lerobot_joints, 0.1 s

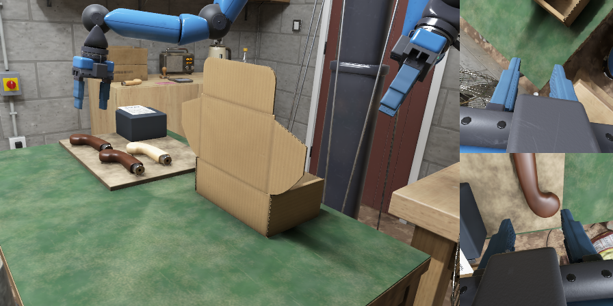R joints 32 25 70 4 -87 -116, 541 -485 947, 14 -1 -99, 98 -10 14, 60. L joints 21 -14 132 22 -96 -93, 414 255 1061, 46 -23 -86, -88 -25 -41, 40. Torso joints 831. Base. Camera 1095 429 1179, -75 -57 -33, -62 78 6
{"right_j1.pos": 31.8, "right_j2.pos": 24.6, "right_j3.pos": 70.0, "right_j4.pos": 3.8, "right_j5.pos": -87.1, "right_j6.pos": -116.1, "right_grip.pos": 64, "left_j1.pos": 21.3, "left_j2.pos": -13.8, "left_j3.pos": 132.1, "left_j4.pos": 22.5, "left_j5.pos": -95.6, "left_j6.pos": -93.1, "left_grip.pos": 43, "t1.pos": 831.5, "forward.pos": 0.0, "left.pos": 0.0, "turn_left.pos": 0.0}

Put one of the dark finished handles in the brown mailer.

{"right_j1.pos": 31.4, "right_j2.pos": 26.2, "right_j3.pos": 66.3, "right_j4.pos": 3.3, "right_j5.pos": -85.0, "right_j6.pos": -116.4, "right_grip.pos": 64, "left_j1.pos": 21.4, "left_j2.pos": -13.8, "left_j3.pos": 132.1, "left_j4.pos": 22.5, "left_j5.pos": -95.6, "left_j6.pos": -93.2, "left_grip.pos": 43, "t1.pos": 831.5, "forward.pos": -0.1, "left.pos": 0.1, "turn_left.pos": 0.0}
